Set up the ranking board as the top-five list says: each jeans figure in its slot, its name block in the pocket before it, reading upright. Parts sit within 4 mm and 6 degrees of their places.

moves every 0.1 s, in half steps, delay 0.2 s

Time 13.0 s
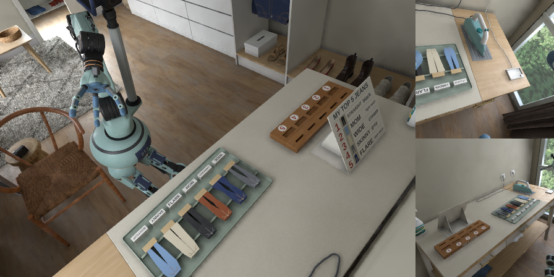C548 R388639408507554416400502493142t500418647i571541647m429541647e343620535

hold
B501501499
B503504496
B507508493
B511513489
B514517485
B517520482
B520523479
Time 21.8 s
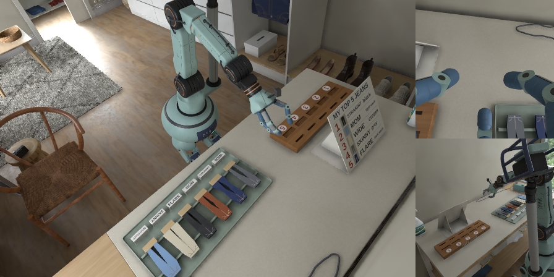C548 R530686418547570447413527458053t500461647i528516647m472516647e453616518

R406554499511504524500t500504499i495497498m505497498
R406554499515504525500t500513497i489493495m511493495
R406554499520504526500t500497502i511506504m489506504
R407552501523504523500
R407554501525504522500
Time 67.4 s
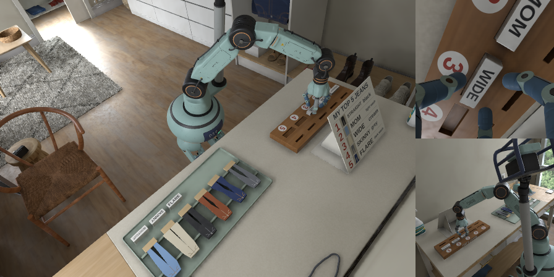C548 R588736493497600499568501426047t500468647i527516646m473516646e511640508

hold
R492494492498500499500t500501500
R480486481498502494500t500504499i495497499m504497499
R460478461497502488500t500501500i500499500m499500500
R440474442495500481500t500503499i496497499m504497499
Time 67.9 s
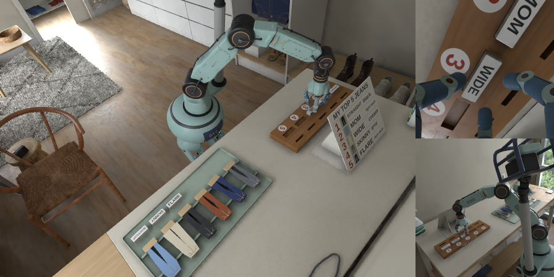C548 R587733492497600498568501426047t500469647i527516646m473516646e510638508

R427476433492496471500t500499501i501500501m499500501
R422478428488496466500
R421480426483498467500i502501501
R421482425479498470500
R418484423476500473500
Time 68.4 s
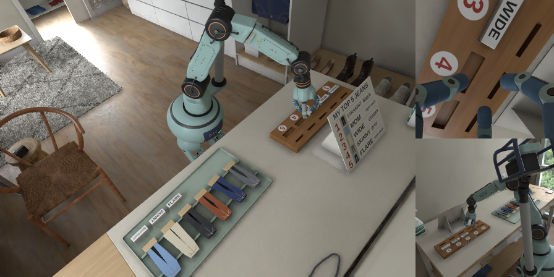C548 R571728477519598493567481428042t500470647i525514647m475514646e488625507

R418486423473504476500
R419488425472504481500
R419488425471506485500
R419488425471508492500
R417490426470508496500
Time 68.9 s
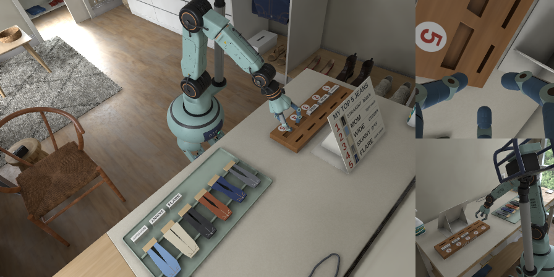C548 R550723456542586472558450435044t500470647i526515647m474514647e467617513

R417492426471508500500
R414490422474508503500
R412490423475510509500
R411492425479510512500
R409494428482510516500
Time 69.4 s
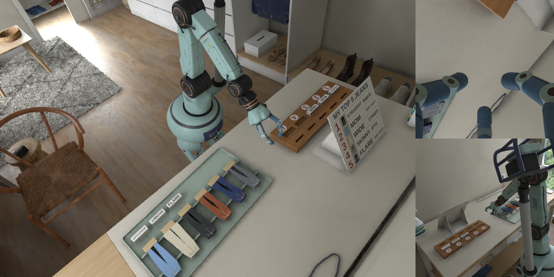C548 R528720436543573448552432448044t500470647i526515647m474514647e461616518

R407496428485510519500
R406496431491510521500
R404498433496510524500
R403502436501510525500
R399502437505510526500
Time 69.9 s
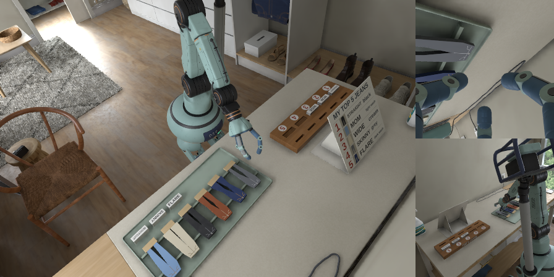C548 R504719417528569434558433454044t500470647i526515647m474514647e462616517

R398504439511510524500
R396506440517510522500
R395510444522508521500
R395512444526506518500
R398514446530504517500
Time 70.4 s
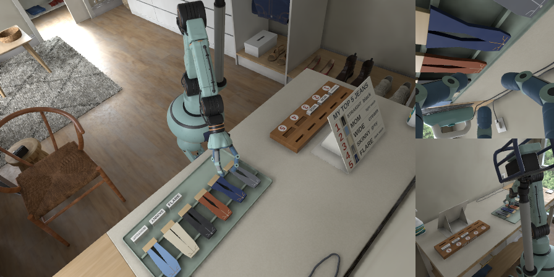C548 R478720401507578437567450445044t500470647i526515647m474514647e464618508

R400516447531504514500
R399518449534504509500
R399520451537502506500
R402522453536498502500
R399524451537496498500
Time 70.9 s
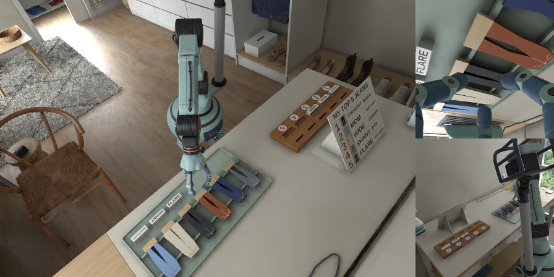C548 R449724388494592461570476432044t500470647i526515647m474514647e460625487

R406526454534494495500
R409528457531492493500
R421528464521496494500
R434528471513498494500
R455522479
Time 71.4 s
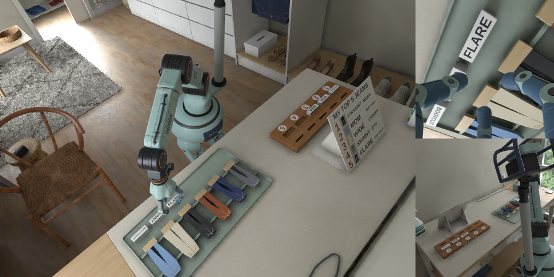C548 R423730376497600494573498432044t500470647i526515647m474514647e446644460

R474514489500500500500
R491506496
hold
hold
hold
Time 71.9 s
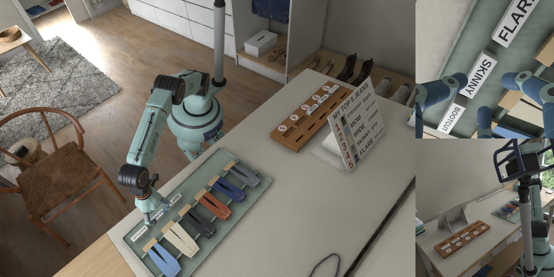C548 R412735371500600500573500432044t500470647i526515647m474514647e438656452

R498508499500502500500
R496520499
R496530501500502500500
R496534501
R498528501
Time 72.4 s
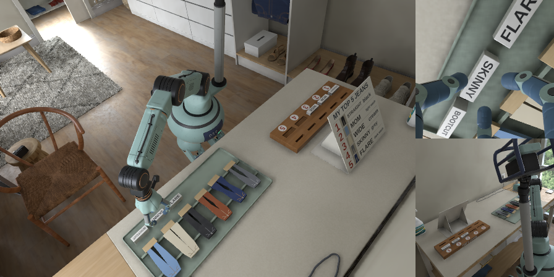C548 R411738371500600500573500431044t500470647i526515647m474514647e438656452

R500518500
R500510500
hold
R500500500
Rt500507500i494497500m506497500
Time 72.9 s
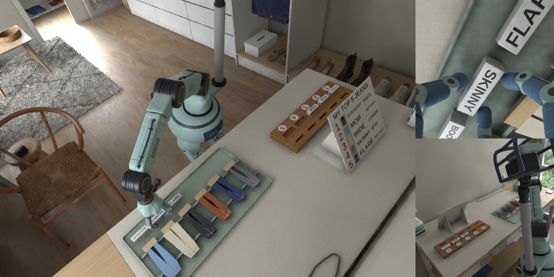C548 R411744371500600500572500431044t500470647i526515647m474514647e437658450

Rt500513500i489494500m511494500
Rt500513500i489494500m511494500
Rt500503499i497498499m503499499
Rt500505497i496496497m503496497
Rt500507495i495494495m505494495
R500500500i496495496m504494496
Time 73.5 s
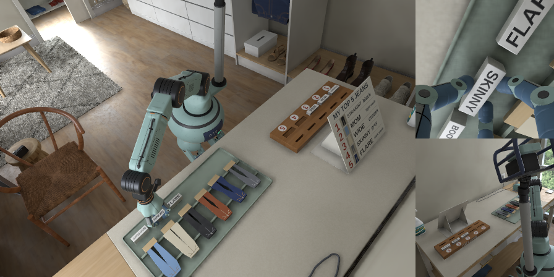C548 R411743371500600500572500431028t500478648i518512648m482512648e437658451

R500492500t500510496i495494497m505494497
R500480500t500509497i494495498m506495498
R500466500
R500458500
R500458500
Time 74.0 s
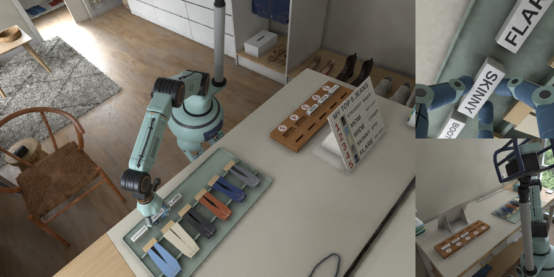C548 R411742371500600500572500431024t500477647i515511645m485511645e437657451

R500464500
R500480500
hold
hold
R509492502
